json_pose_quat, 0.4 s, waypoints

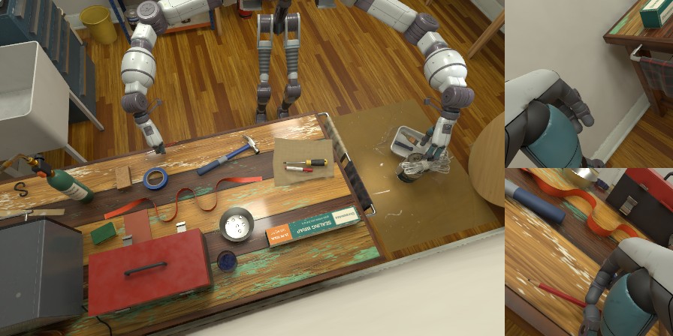R 736 -676 40, 0 -1 -100, 94 34 0, 0, tips 24 46 133, 28 67 136, 9 55 81. L 868 552 121, 2 -1 -100, -98 21 -2, 50, tips 21 -23 153, 30 -93 154, 6 -93 155. Base. Camera 1440 -278 1192, -44 3 -90, 7 100 0
{"right": {"position": [0.736, -0.676, 0.040], "rotation": [0.001, 0.575, 0.818, -0.002], "gripper": 0.000, "thumb": [0.024, 0.046, 0.133], "index": [0.028, 0.067, 0.136], "middle": [0.009, 0.055, 0.081]}, "left": {"position": [0.868, 0.552, 0.121], "rotation": [0.006, -0.630, 0.776, -0.008], "gripper": 0.050, "thumb": [0.021, -0.023, 0.153], "index": [0.030, -0.093, 0.154], "middle": [0.006, -0.093, 0.155]}, "base": [0.000, 0.000, 0.000]}

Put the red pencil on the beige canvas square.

{"right": {"position": [0.752, -0.600, 0.076], "rotation": [-0.003, 0.582, 0.813, -0.003], "gripper": 0.001, "thumb": [0.025, 0.049, 0.131], "index": [0.029, 0.064, 0.134]}, "left": {"thumb": [0.021, -0.022, 0.153], "index": [0.029, -0.093, 0.154], "middle": [0.006, -0.093, 0.154]}}
